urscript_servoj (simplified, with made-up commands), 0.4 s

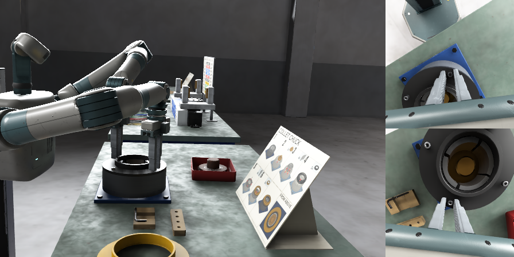R joints 108 25 -93 104 -73 91 -83, 554 -65 117, 0 0 -100, 32 95 0, 21. L joints 129 22 -107 130 119 -67 85, 389 50 117, 0 0 -100, 19 98 0, 21. Torso joints 544. Base. Camera 756 -1365 520, -6 98 -20, 100 7 5
right: servoj([1.8878, 0.4300, -1.6182, 1.8072, -1.2720, 1.5867, -1.4432])
right: rq_move(214)
left: servoj([2.2588, 0.3776, -1.8758, 2.2671, 2.0769, -1.1746, 1.4904])
left: rq_move(214)
set_torso([0.544])
set_base([0.000, 0.000, 0.0000])

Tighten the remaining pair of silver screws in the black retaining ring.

right: servoj([1.8665, 0.4281, -1.5873, 1.8075, -1.2910, 1.6140, -1.8549])
right: rq_move(255)
left: servoj([2.3255, 0.3552, -1.9482, 2.2653, 2.1176, -1.1068, 1.8664])
left: rq_move(255)
